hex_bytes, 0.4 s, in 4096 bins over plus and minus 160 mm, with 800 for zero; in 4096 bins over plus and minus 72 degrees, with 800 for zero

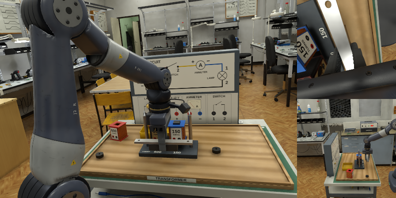R 14 350 663, 0 100 0, -24 0 -97, 24. Camera 1294, -3 27 96, 99 10 0

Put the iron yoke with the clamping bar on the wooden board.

7FE845A63800800800FFF
